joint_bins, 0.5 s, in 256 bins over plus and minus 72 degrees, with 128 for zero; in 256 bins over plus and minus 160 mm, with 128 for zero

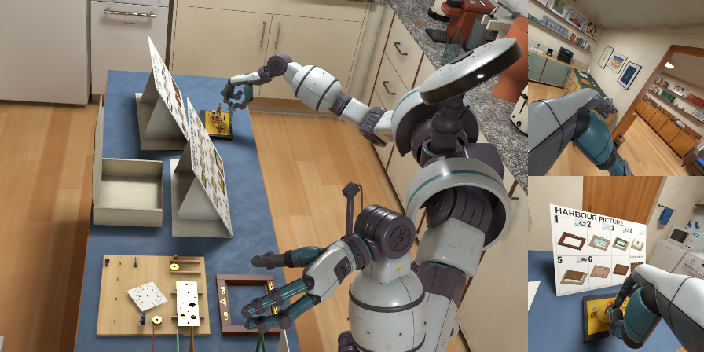R joints 16 54 22 76 64 -62 2, 611 -786 120, 17 26 -95, 91 -41 6, 0, tips 24 46 133, 28 71 136, 9 54 85. L joints 29 52 42 135 25 -104 91, 469 636 610, 90 3 -44, -2 -99 -11, 119, tips 21 14 152, 30 -130 154, 6 -130 154. Torso joints 551. Base. Camera 520 1418 1396, -3 -81 -58, -99 -7 15

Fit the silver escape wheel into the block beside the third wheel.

149 129 117 103 132 129 115 1 128 128 128 128 128 128 128 128 128 128 128 128 128 128 128 128 255 128 128 128 128 128 128 128 128 128 128 128 128 128
